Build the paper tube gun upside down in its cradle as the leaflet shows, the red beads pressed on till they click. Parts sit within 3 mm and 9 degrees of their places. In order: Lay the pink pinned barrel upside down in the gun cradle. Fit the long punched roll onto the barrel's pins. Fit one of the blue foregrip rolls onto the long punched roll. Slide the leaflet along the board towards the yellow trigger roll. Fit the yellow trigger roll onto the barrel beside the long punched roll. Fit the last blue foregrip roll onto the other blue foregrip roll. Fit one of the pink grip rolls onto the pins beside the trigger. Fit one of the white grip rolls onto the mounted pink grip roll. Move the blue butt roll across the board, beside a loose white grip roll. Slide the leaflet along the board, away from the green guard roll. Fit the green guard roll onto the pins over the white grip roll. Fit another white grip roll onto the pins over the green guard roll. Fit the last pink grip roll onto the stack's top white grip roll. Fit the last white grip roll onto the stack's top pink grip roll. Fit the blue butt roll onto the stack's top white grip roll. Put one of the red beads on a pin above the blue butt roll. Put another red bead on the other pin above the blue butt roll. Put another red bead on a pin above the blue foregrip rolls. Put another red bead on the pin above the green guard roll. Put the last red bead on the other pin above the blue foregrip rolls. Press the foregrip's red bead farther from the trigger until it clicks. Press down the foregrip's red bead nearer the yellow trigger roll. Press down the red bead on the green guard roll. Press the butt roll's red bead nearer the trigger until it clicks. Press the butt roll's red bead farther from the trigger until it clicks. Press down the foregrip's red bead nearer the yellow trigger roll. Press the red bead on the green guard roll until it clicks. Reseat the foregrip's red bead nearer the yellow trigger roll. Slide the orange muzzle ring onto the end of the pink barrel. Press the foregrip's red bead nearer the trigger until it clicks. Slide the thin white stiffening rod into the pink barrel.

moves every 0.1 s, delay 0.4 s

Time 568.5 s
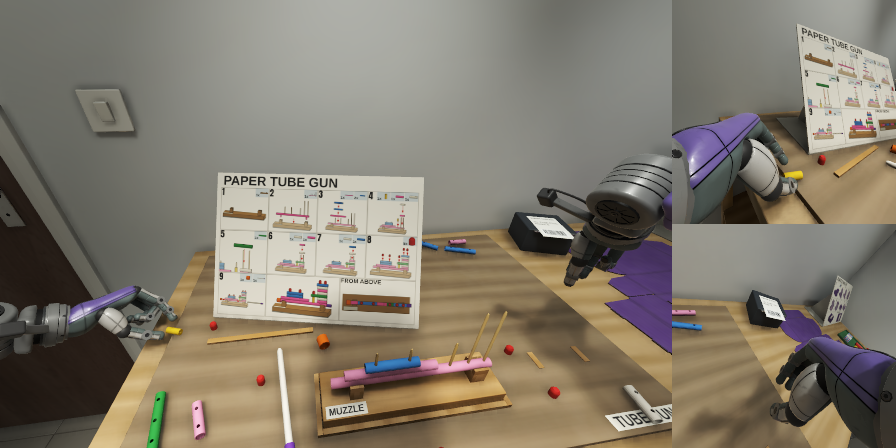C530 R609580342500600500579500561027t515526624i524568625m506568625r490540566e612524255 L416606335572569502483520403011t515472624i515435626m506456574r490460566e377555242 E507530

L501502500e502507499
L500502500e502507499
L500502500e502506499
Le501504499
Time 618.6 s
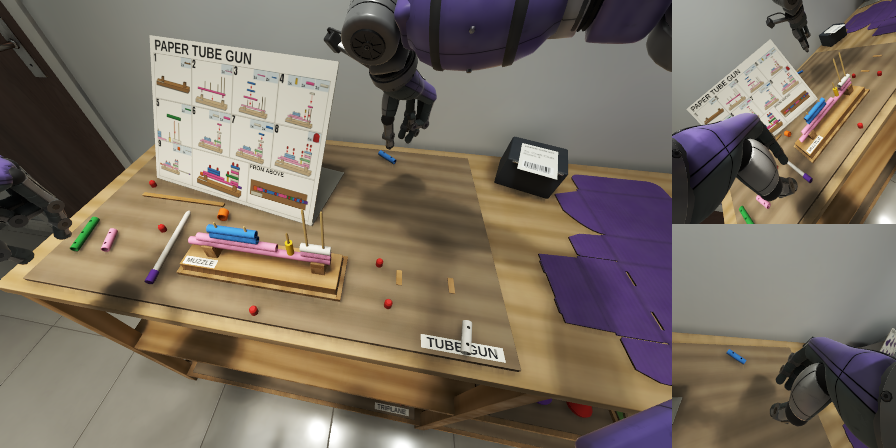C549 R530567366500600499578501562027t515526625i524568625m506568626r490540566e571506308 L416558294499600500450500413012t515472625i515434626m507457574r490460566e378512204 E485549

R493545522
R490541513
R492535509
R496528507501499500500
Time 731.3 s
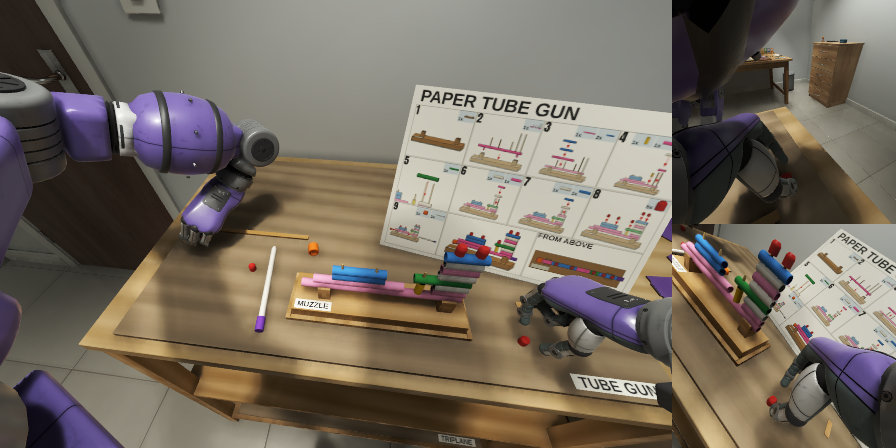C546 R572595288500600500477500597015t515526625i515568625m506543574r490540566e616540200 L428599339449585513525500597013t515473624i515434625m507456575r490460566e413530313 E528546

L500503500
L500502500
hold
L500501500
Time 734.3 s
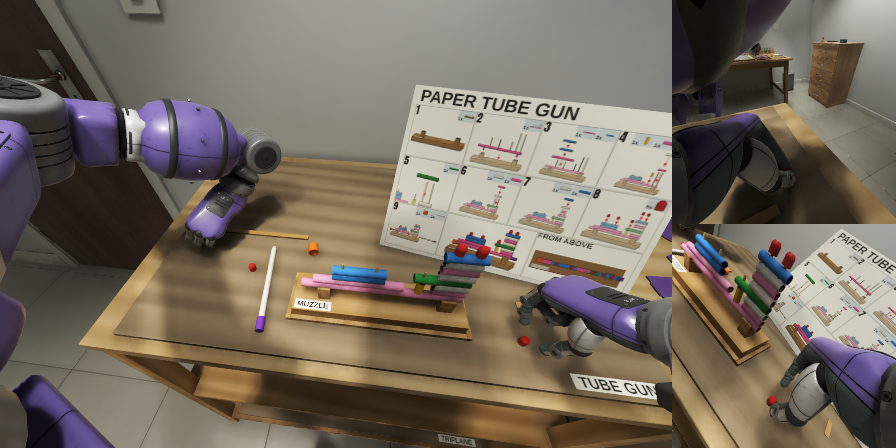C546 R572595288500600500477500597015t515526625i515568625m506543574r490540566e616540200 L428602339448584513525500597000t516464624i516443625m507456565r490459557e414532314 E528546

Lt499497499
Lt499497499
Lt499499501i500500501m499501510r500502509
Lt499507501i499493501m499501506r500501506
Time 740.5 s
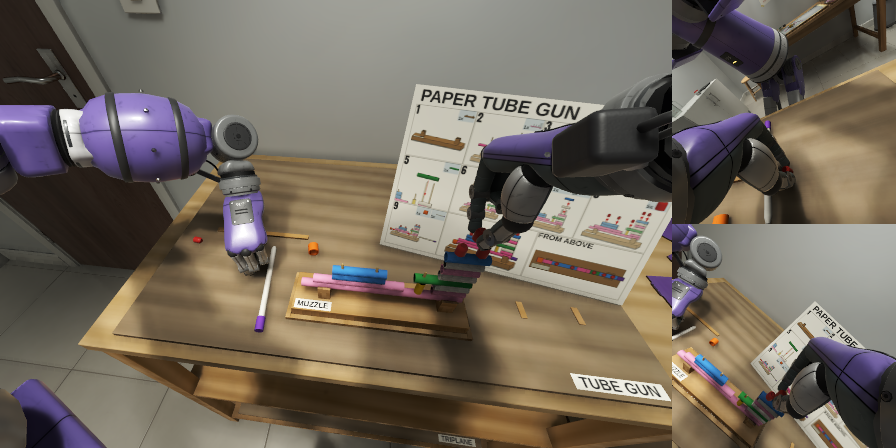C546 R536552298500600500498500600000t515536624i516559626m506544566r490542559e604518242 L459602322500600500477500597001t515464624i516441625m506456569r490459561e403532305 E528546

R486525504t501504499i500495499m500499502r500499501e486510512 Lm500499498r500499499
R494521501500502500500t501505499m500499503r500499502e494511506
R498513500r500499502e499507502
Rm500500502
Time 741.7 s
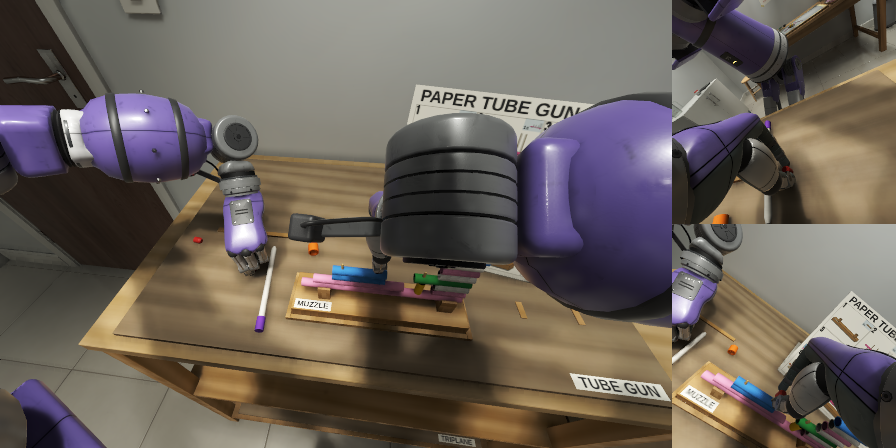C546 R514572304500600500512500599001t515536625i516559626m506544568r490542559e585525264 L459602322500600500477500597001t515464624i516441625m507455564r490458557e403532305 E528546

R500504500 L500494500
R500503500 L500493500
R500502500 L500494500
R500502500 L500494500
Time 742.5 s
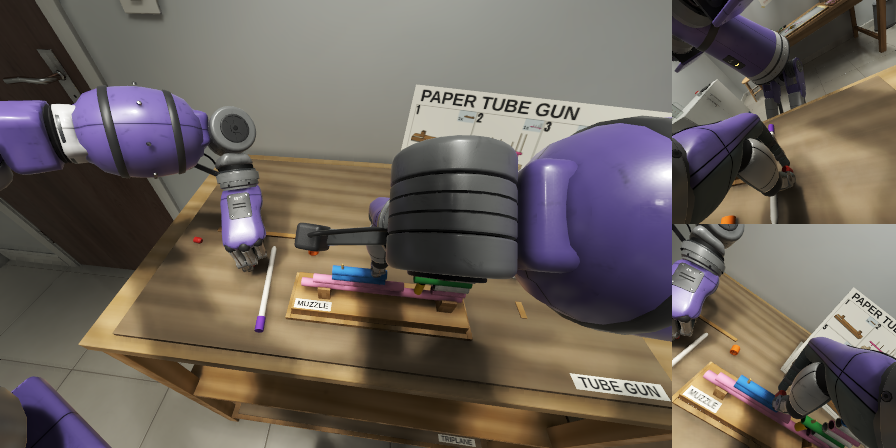C546 R514574304497600500512500599001t515536625i516559626m506544568r490542559e586527263 L459598322500600500477500597001t516464624i516441625m507455564r490458557e402531305 E528546

R500503500
hold
hold
R500501500t500503499r500500501
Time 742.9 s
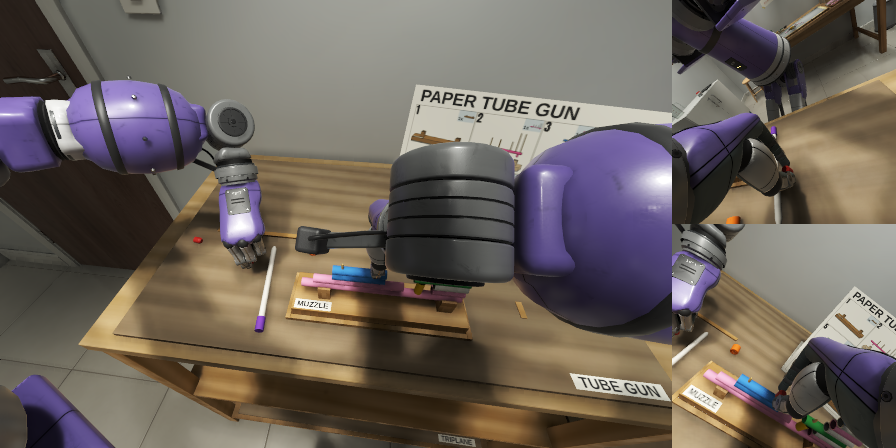C546 R514575304498600500512500599001t515536625i516559626m506544568r490542559e586528263 L459596322500600500477500597001t516464624i516441625m507455564r490458557e402531304 E528546

Rt500501500i500499500
Rt500499500i500501500r500500499
Rt500499500i500501500r500500499
Rt500498500i500502500
Rt500497500i500503500
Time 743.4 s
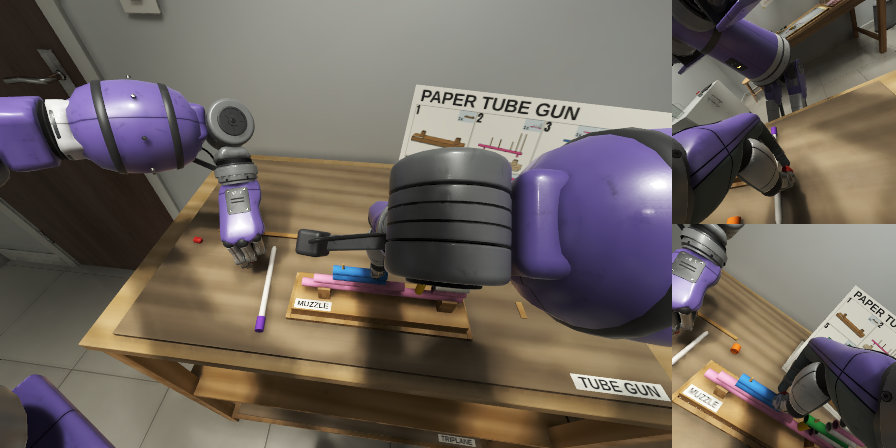C546 R514576304498600500512500599000t516537624i516558626m506544568r490542560e586528263 L459596322500600500477500597001t516464624i516441625m507455564r490458557e402530304 E528546

Rt500494500i499506500m500500501r500500501
Rt499492500i499508500m500500502r500499504
Rm500500502r500499505
Rm500500502r500499505
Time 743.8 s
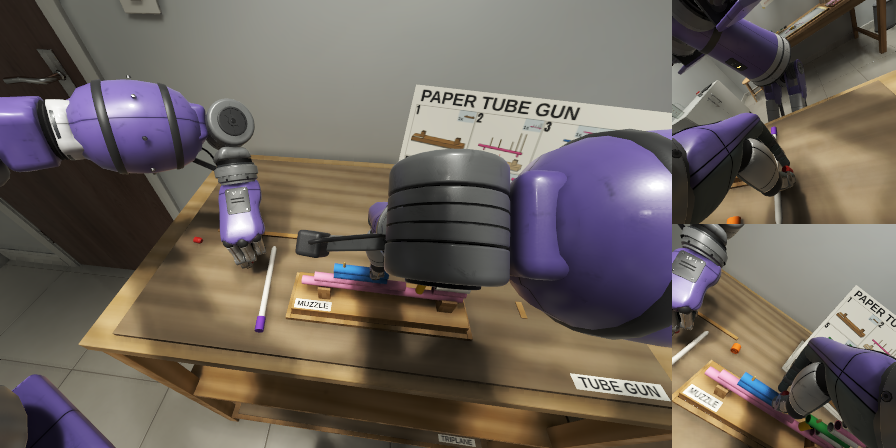C546 R514576304498600500512500599001t516535624i516559626m506544568r490542559e586528263 L459596322500600500477500597001t516464624i516441625m507455564r490458557e402530304 E528546

Rt500498500m500500502
Rm500500502
Rm500500502
Rm500500502
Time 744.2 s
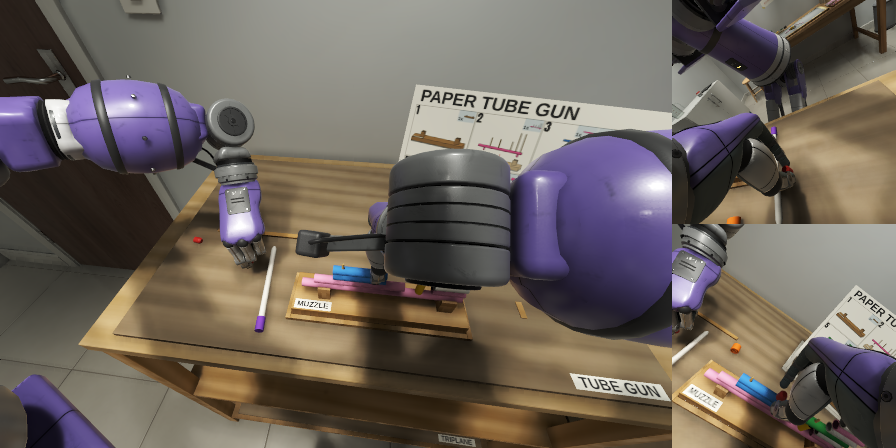C546 R514576304498600500512500599013t515528625i515567626m507544570r490541563e586528263 L459596322500600500477500597001t516464624i516441625m507455564r490458557e402530304 E528546

hold
Rm500500502
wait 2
R502485500 L506493499500494500500
R506471499 L512486497500487500500
R518461496 L518480495500480500500
R533460493e526476474 L521476493500476500500
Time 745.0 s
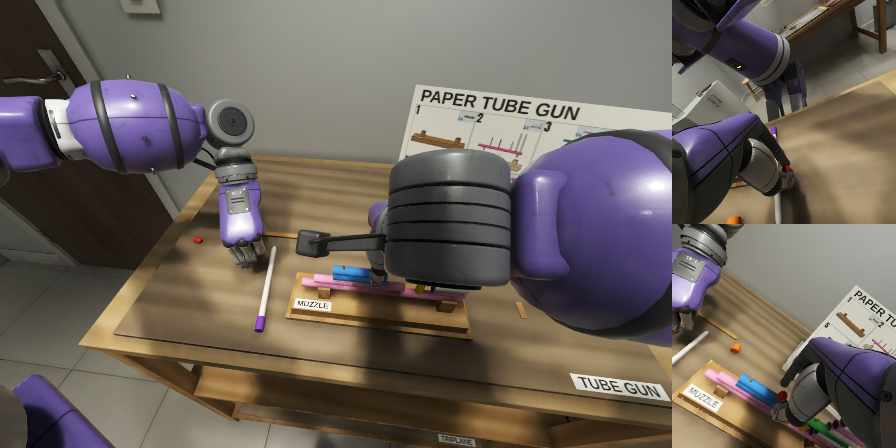C546 R514576304498600500512500599015t515526624i515568626m507544574r490540566e586528263 L459596322500600500477500597001t516464624i516441625m507455564r490458557e402530304 E528546

R547461490 L525473493500473499500
R553466488 L525472492500472499500
R558469487499500499500 L526471493499470500500e492493492
R558474487 L525472493499471500500e494493494
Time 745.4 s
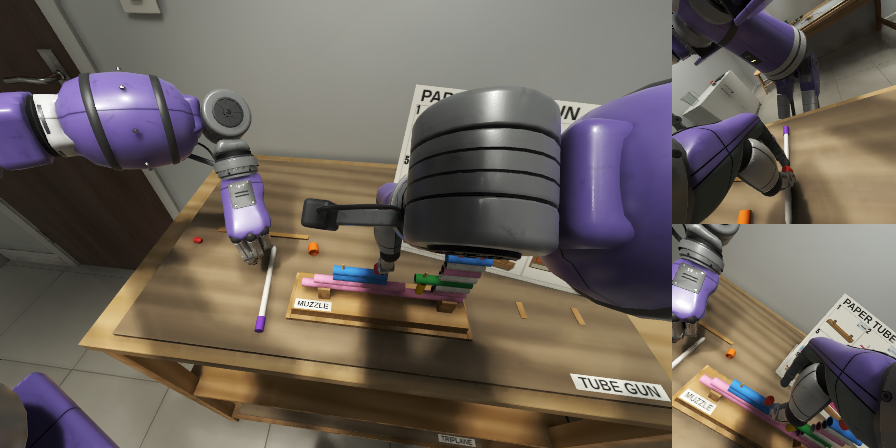C546 R517566303498600500512500599015t515526624i515568626m507544574r490540566e589524261 L463591321500600500462500592001t516464624i516441625m507455564r490458557e400530303 E528546

R561480487 L526471493500471499500e495494495
R563488486500500499500 L526472492500470500500e496496495
R563495486 L527472492500470500500e498494496
R559501488 L526474492499471499500e502492499
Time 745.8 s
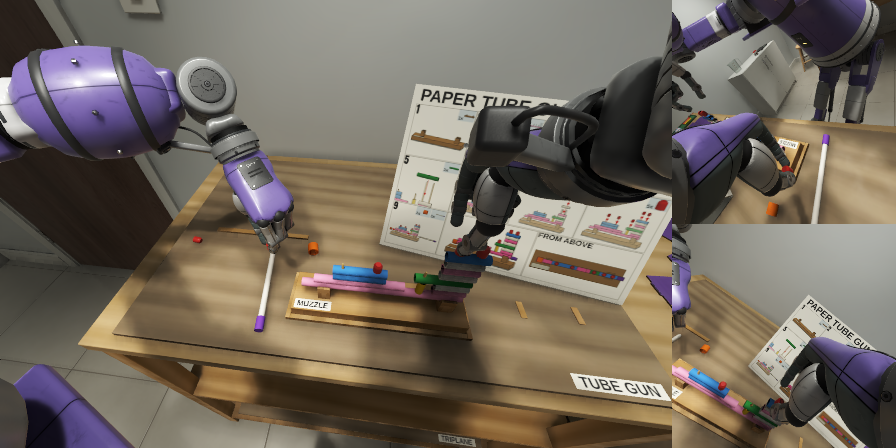C546 R537552298498600500512500599015t515526624i515568626m507544574r490540566e604517243 L474580318500600500429500570001t516464624i516441625m507455564r490458557e397528300 E528546

R551504489499500499500 L526479493499471499500
R544504490 L526483493499470500500
R534502493 L525489493500470500500
R527502495 L526494492500470500500
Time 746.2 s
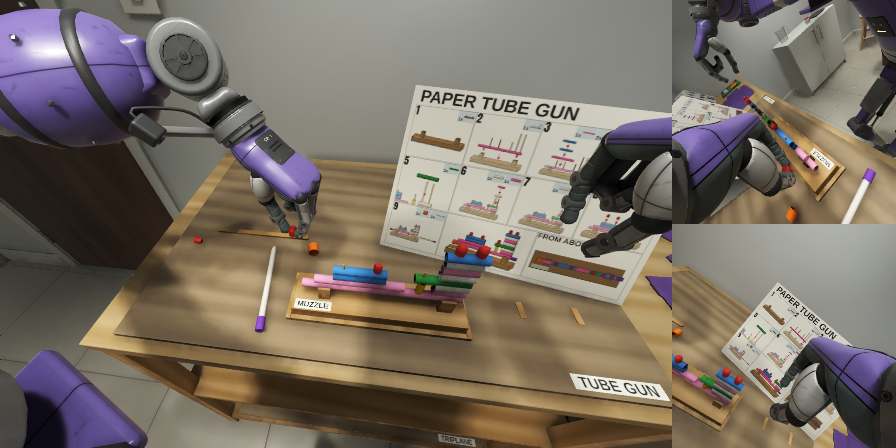C546 R563546293499600500512500599015t515526624i515568626m507544574r490540566e614520219 L484568315500600500406500535001t516464624i516441625m507455564r490458557e395526298 E528546

R515501497 L526499492500470500500
R505501499 L526501493499470500500
L526505493499470499500e534483522
L526508493500470499500e543480523
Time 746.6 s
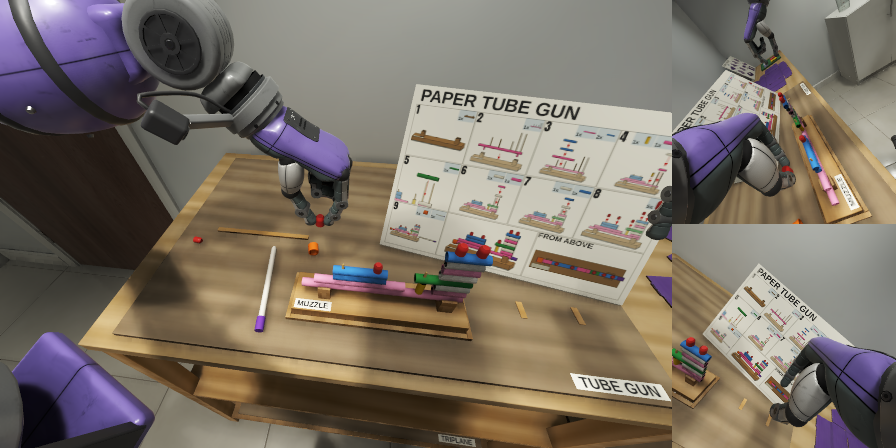C546 R582547289499600500511500599015t515526624i515568626m507544574r490540566e617524204 L495560312500600500400500495001t516464624i516441625m507455564r490458557e398521301 E528546

L526510493500470500500
L526511493500470500500
L526511493500470500500
L527511492500470499500
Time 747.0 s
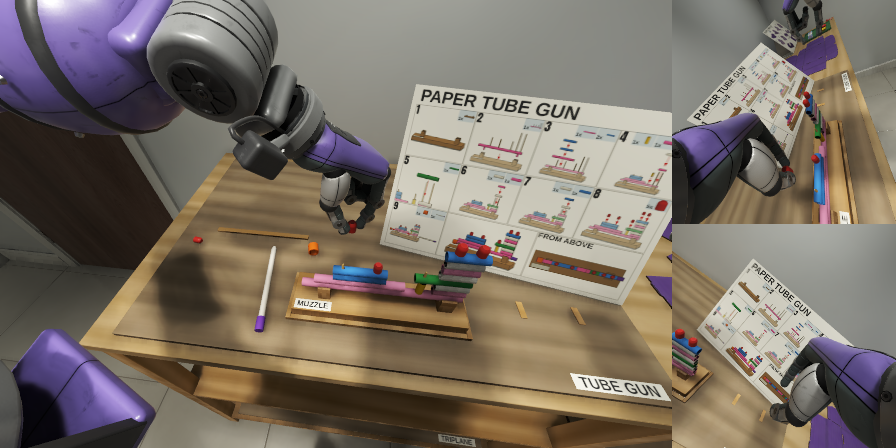C546 R586547288500600500512500599015t515526624i515568626m507544574r490540566e617524202 L506561309500600499411499454001t516464624i516441625m507455564r490458557e409516309 E528546

L525510492500472499500e565489508
L523510493500474500500
L520508494501477500500
L517508495500481500500
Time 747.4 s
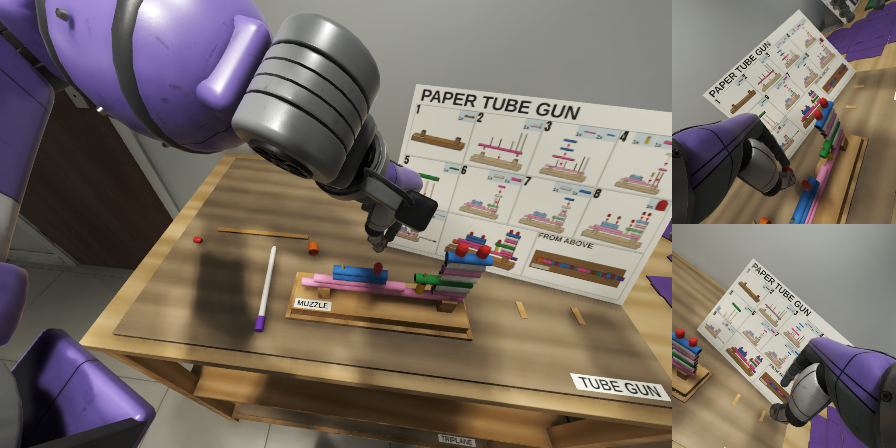C546 R585547288500600499512501599015t515526624i515568626m507544574r490540566e617524202 L516565306499600499438499422001t516464624i516441625m507455564r490458557e432509318 E528546

L514506496500485500500
L511505497500488500500
L506503498500493500500t502493498
hold
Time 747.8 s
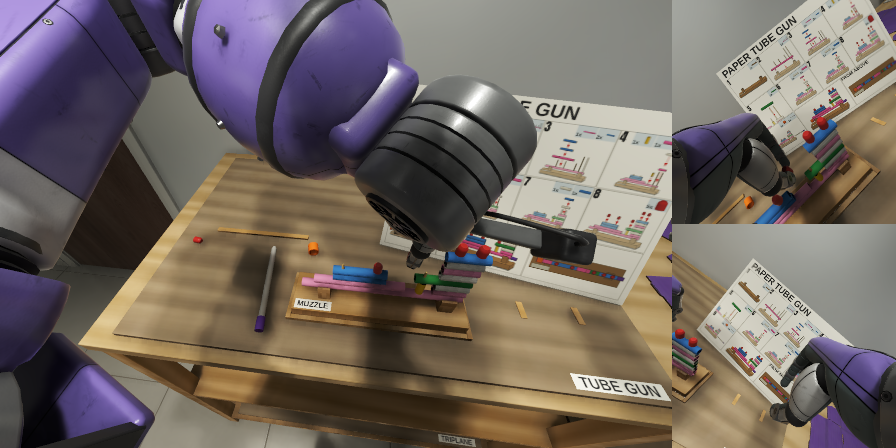C546 R585547288500600500512501599015t515526624i515568626m507544574r490540566e617524202 L526569303500600500471500404001t516464624i516441625m507455564r490458557e457506321 E528546

hold
Lt499497499m500500499
hold
Lt498501502i499498502m500501511r500502509
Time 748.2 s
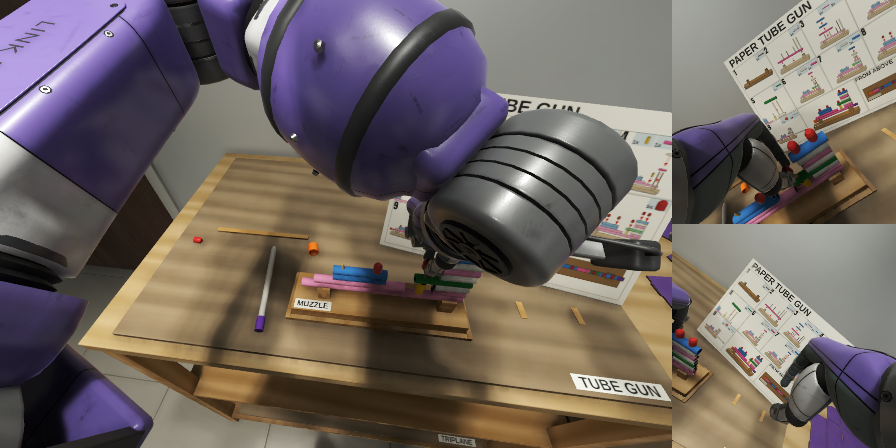C546 R585547288500600500512501599015t515526624i515568626m507544574r490540566e617524202 L531571302500600500488500401001t516464624i516441625m507455564r490458557e468507320 E528546

hold
Lt499499501i500500501
Lt499497500i500504500
Lt500497500
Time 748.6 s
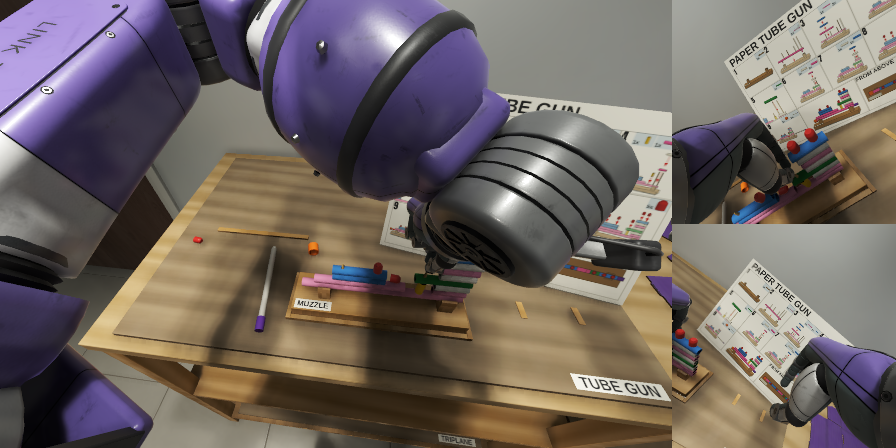C546 R585547288500600500512500599015t515526624i515568626m507544574r490540566e617524202 L531571301500600500488500401000t516459622i517446623m507455563r490458557e468507320 E528546

Lt500499500
Lt501494498i501505498m500500499r500500499
Lm500500497r500500497
hold
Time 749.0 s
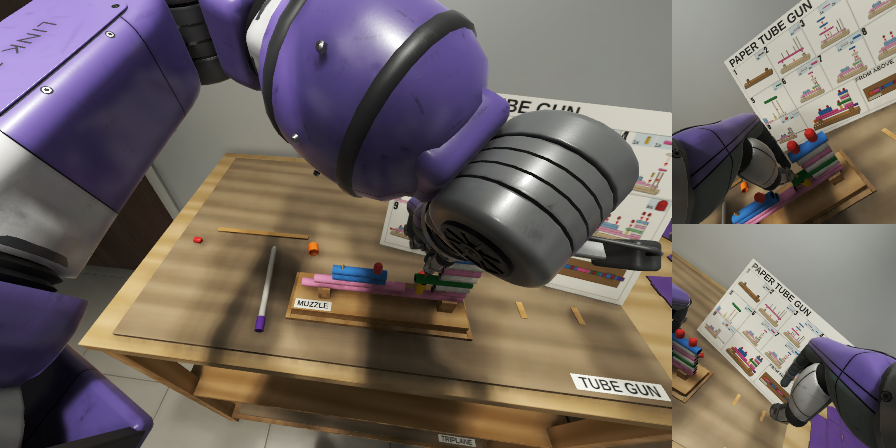C546 R585547288500600500512501599015t515526624i515568626m507544574r490540566e617524202 L531571301500600500488500401000t515459624i516445626m507456575r490460566e468507320 E528546

Lm500500497r500500497
Lm500500497r500499498
Lm500500497r500499498
hold
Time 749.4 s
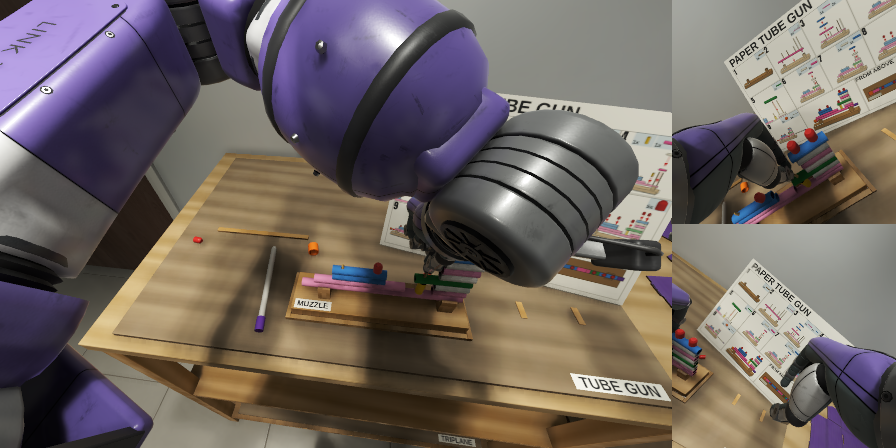C546 R585547288500600500512501599015t515526624i515568626m507544574r490540566e617524202 L531571301500600500488500401000t515458624i516447625m507456573r490460564e468507320 E528546

R500501500500499500500t500501500i500498500 L499499501t500496499
R494507504500494500500 L492494504500502500500t500500499i500501499m500500501r500500501
R486515509500488500500 L481487509500505500500t500509500i499493500m500500503r500501503
R478523515500481500500t500501500 L469479514500508500500t500515500i499486500m500500505r500501505e449489501
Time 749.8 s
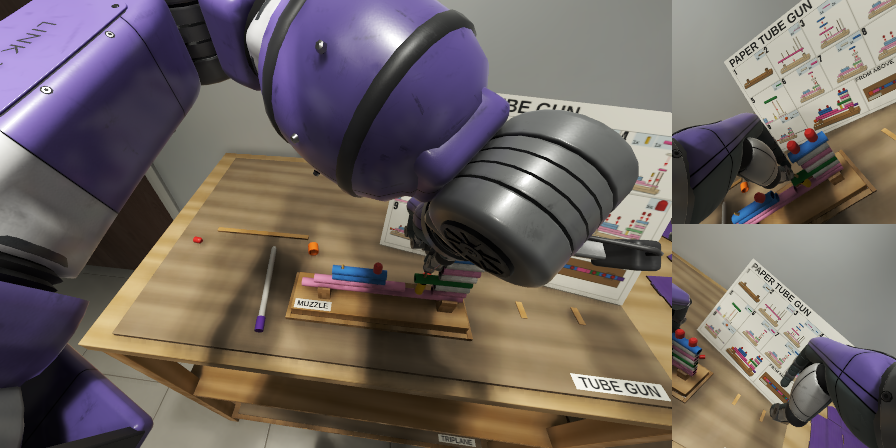C546 R585547288500600500512500599015t515526624i515568626m507544574r490540566e617524202 L531571301500600500488500401000t515458624i516446625m507456569r490459561e468507320 E528546

R472529518500476500500 L460474518500510500500t500515501i499486501m500501504e432491498
R469533521501472500500e498512523 L454472520500512500500t500509500m500500502e421497491
R468535522501471500500 L450475522500513500500e414508484
R467536522500470500500 L447480524500514500500e411518475
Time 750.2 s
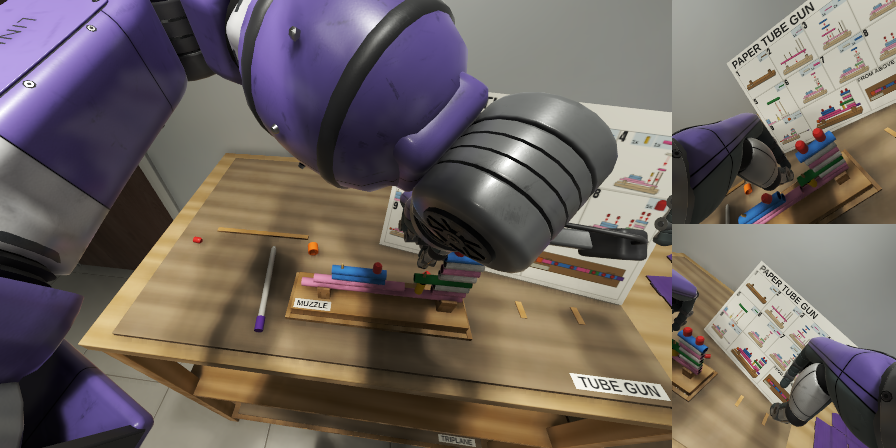C546 R583550290500600499503501600014t515527624i515567626m507544574r490540566e617525203 L527569303500600500485500401000t515460624i516445625m507456570r490459562e462506320 E528546

R466537522500470500500 L444488525500515500500e411529465
R466537522500470500500 L445497525500515500500e422535458
R467536522501470501500 L448505523500514501500
R468536522501470501500 L455512520500512501500
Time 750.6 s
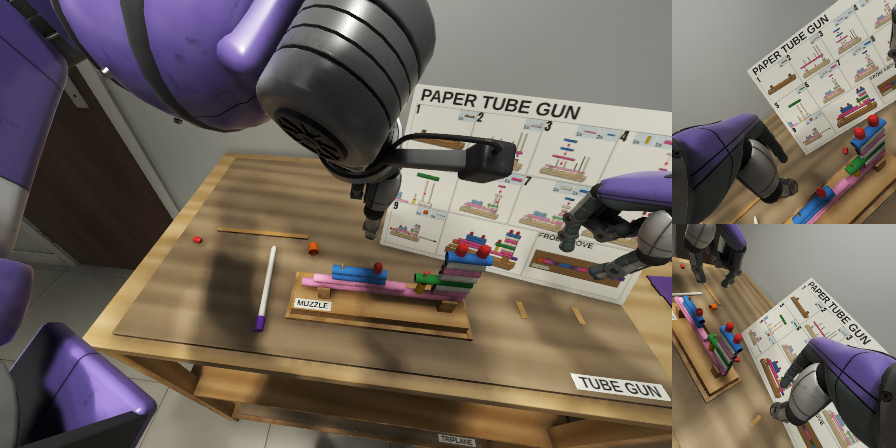C546 R571563298500600500466500594013t515527624i515566626m507544574r490540566e616530213 L509558311501600500469500405015t515474624i515431626m507457574r490460566e431505317 E528546

R470533521501473500500 L465516516500510500500
R472530519500475500500 L477519511500507500500
R477525515500479500500 L489520505500504501500
R482521512501483500500 L496515502
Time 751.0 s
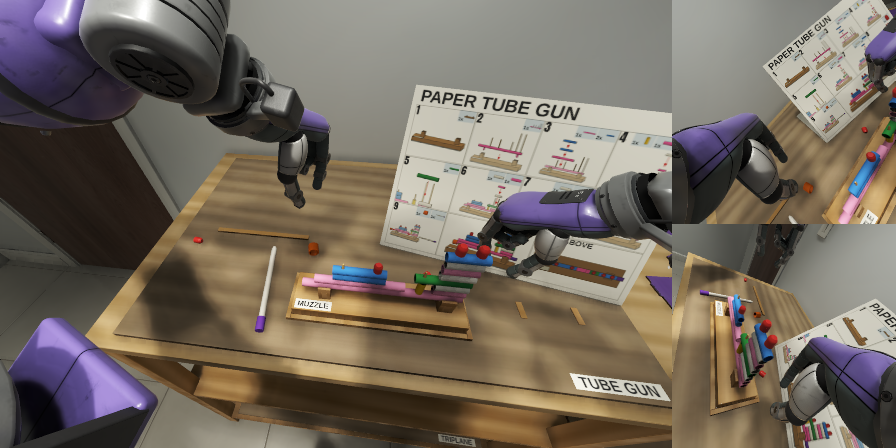C546 R557579307500600499430501571013t515527624i515566626m507544574r490540566e612539228 L487556321501600500449500414016t515474624i515431626m507456574r490460566e399518301 E528546

R486516510501487500500
R491509506500492500500 L500501500
hold
hold
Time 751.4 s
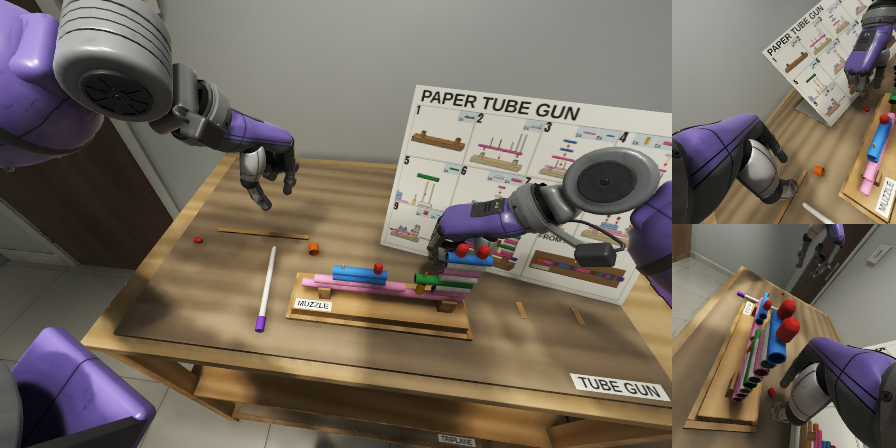C546 R545591315500600499409500542013t515527624i515566626m507544574r490540566e603547243 L477563326500600499441500420016t515474624i515431626m507456574r490460566e389527290 E528546

hold
hold
hold
R500502500501503500500
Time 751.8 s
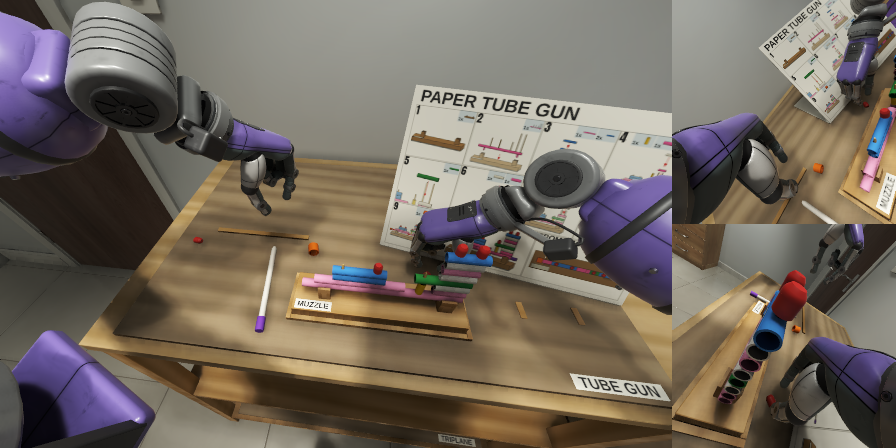C546 R541596318500600499405500530013t515527624i515566626m507544574r490540566e598549248 L476565326500600500440500420016t515474624i515431626m507456574r490460566e389527289 E528546

R500503500501507500500
R500505500500510499500
R500504500500510500500
R500504500500510500500
R501504500500510500500e505498495
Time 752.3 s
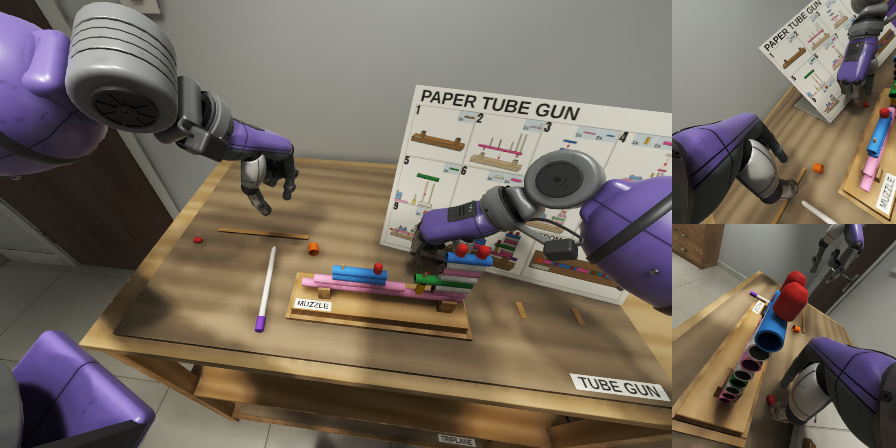C546 R541596318500600500405500531013t515527624i515566626m507544574r490540566e598549248 L476565326500600500440500420016t515474624i515431626m507456574r490460566e389527289 E528546

R500504500500510500500
R500504500500510500500
R500504500500510500500
R501505499500510500500
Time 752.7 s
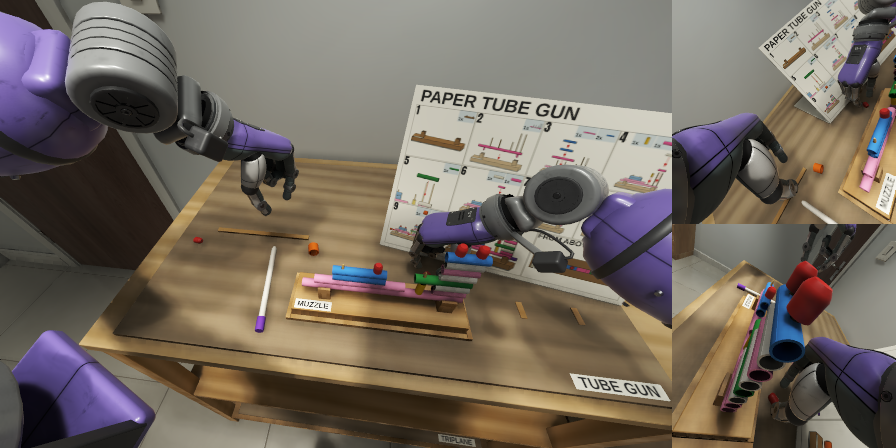C546 R541598317500600500410500544013t515527624i515566626m507544574r490540566e600550245 L476565326500600500440500420016t515474624i515431626m507456574r490460566e389527289 E528546

R500505499500508500500
R500505500500505500500
R500505500500504500500
R500505500500504500500
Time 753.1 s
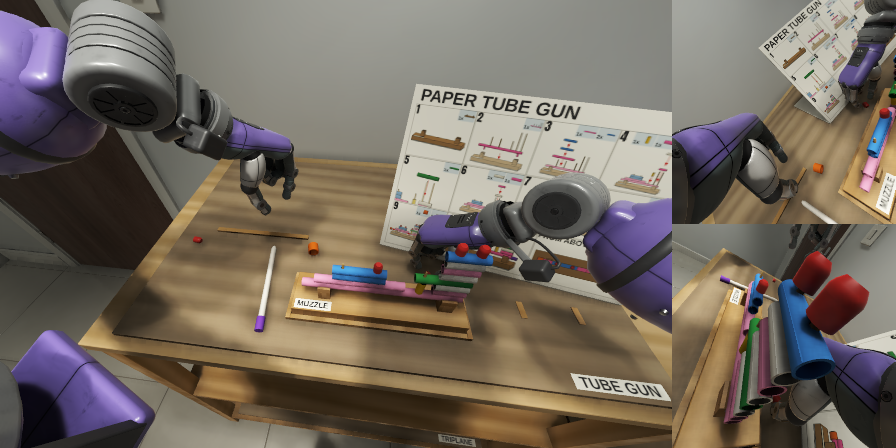C546 R541599318500600500418500557013t515527624i515566626m507544574r490540566e601549243 L476565326500600500440500420016t515474624i515431626m507456574r490460566e389527289 E528546

R500504500
hold
hold
R501502500502500501500t500505500i500495500
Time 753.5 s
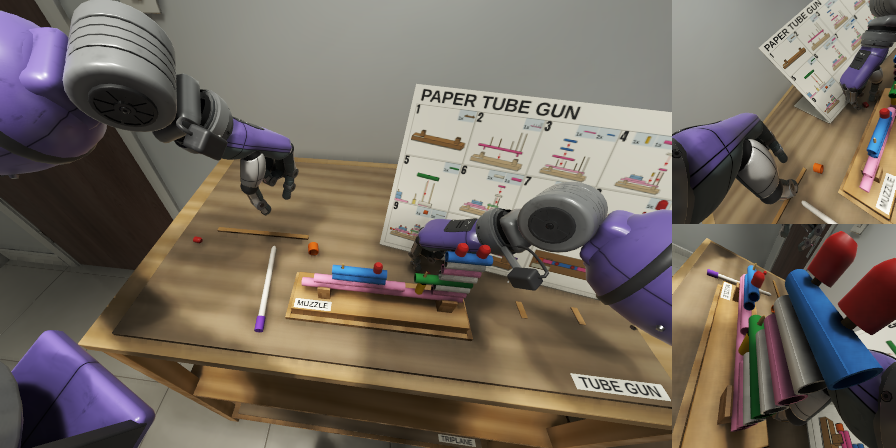C546 R541601317500600500423500564013t515527624i515566626m507544574r490540566e602550242 L476565326500600500440500420016t515474624i515431626m507456574r490460566e389527289 E528546

R502502499503500503500i501494500
R502502499504500504500t500505500i501493500
R501503499504500504500t500506500i501494500
R500503500503500503500t499506500i500494500
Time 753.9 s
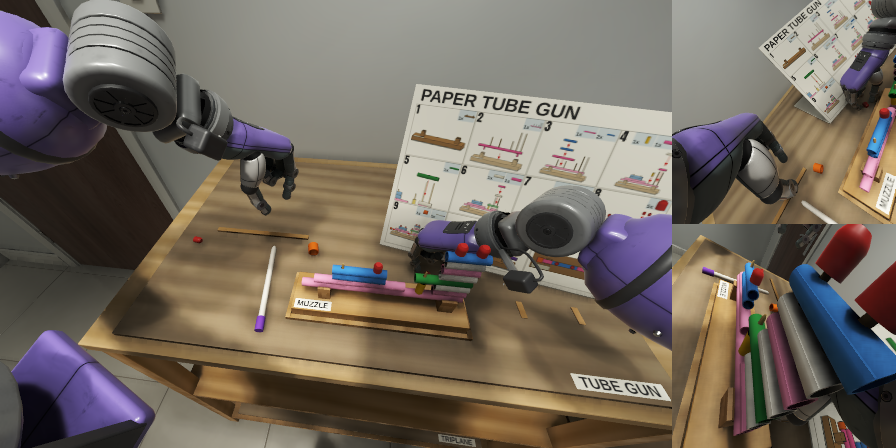C546 R541602317500600500425500566012t515527624i515565626m507544574r490540566e602551242 L476565326500600500440500420016t515474624i515431626m507456574r490460566e389527289 E528546

Rt499507499i500494499
Rt499504499
Rt500507498i501494498m500500499
Rt501509497i502492497m500500497r500500497
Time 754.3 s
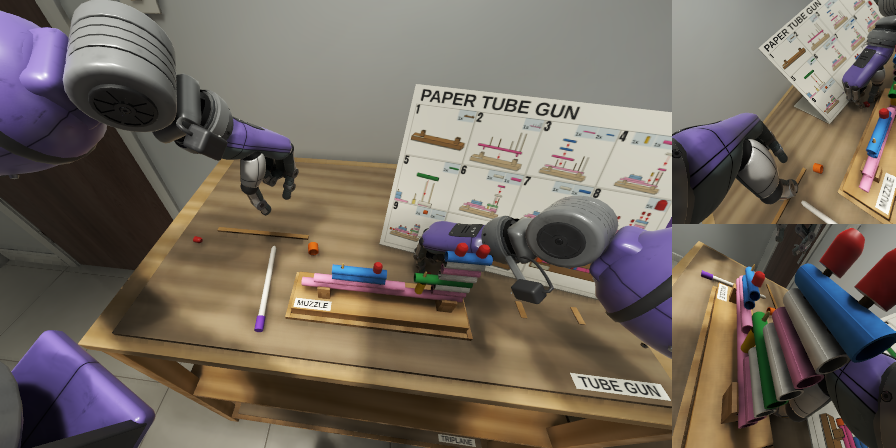C546 R542601317495600506425492566004t516531625i516557626m507544574r490540566e604552239 L476565326500600500440500420016t515474624i515431626m507456574r490460566e389527289 E528546

hold
Ri501493497m500500497r500500497
Rm500500497r500500497
hold
